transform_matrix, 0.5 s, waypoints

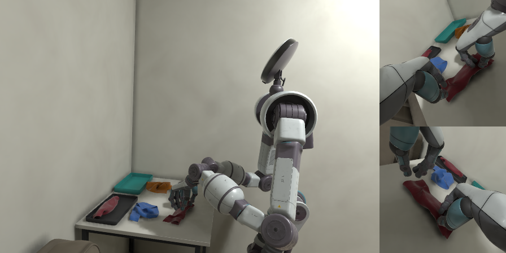R 477 -14 46, 0 0 -100, 98 20 0, 8, tips 21 44 153, 30 72 155, 6 72 155. L 494 141 92, 0 0 -100, -91 40 0, 8, tips 22 -44 153, 30 -72 155, 6 -73 155. Base. Camera 266 1400 704, 16 -98 -14, -98 -17 6
right matrix: -0.199 0.980 -0.004 0.477 0.980 0.199 0.001 -0.014 0.001 -0.003 -1.000 0.046; gripper: 0.008; thumb: 0.021 0.044 0.153; index: 0.030 0.072 0.155; middle: 0.006 0.072 0.155
left matrix: -0.404 -0.915 -0.001 0.494 -0.915 0.404 -0.002 0.141 0.003 0.000 -1.000 0.092; gripper: 0.008; thumb: 0.022 -0.044 0.153; index: 0.030 -0.072 0.155; middle: 0.006 -0.073 0.155
base: 0.000 0.000 0.000

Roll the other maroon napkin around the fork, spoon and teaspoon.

right matrix: -0.199 0.980 -0.004 0.477 0.980 0.199 0.001 -0.014 0.001 -0.004 -1.000 0.042; thumb: 0.022 0.044 0.153; middle: 0.006 0.072 0.154
left matrix: -0.404 -0.915 -0.001 0.493 -0.915 0.404 -0.002 0.142 0.003 0.000 -1.000 0.092; gripper: 0.007; thumb: 0.022 -0.044 0.154; middle: 0.006 -0.072 0.155
